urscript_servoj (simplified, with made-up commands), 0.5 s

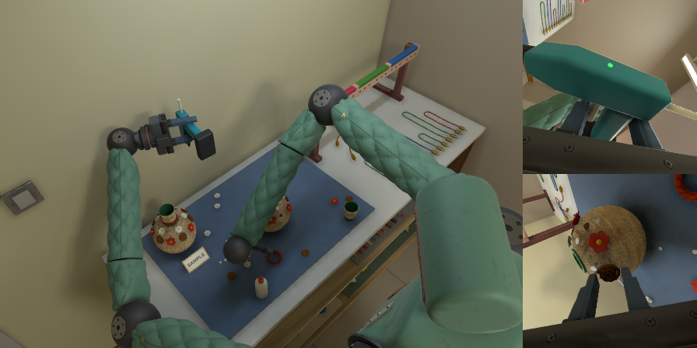R joints 96 10 -129 109 -118 109 80, 690 -67 922, 46 -73 -50, -13 50 -85, 32. L joints 65 22 -46 74 142 -82 31, 868 -3 1281, -45 -89 0, 13 -6 99, 48. Torso joints 757. Base. Camera 53 427 2083, 51 -42 -75, -67 -74 -4
right: servoj([1.6819, 0.1780, -2.2485, 1.9005, -2.0646, 1.9007, 1.3972])
right: rq_move(181)
left: servoj([1.1422, 0.3924, -0.8005, 1.2831, 2.4852, -1.4382, 0.5410])
left: rq_move(144)
set_torso([0.757])
set_base([0.000, 0.000, 0.0000])

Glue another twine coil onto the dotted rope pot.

right: servoj([1.6766, 0.1963, -2.2700, 1.8680, -2.0959, 1.8651, 1.3662])
left: servoj([1.1422, 0.3926, -0.8002, 1.2834, 2.4862, -1.4378, 0.5425])
left: rq_move(146)
set_base([0.000, 0.000, 0.0002])
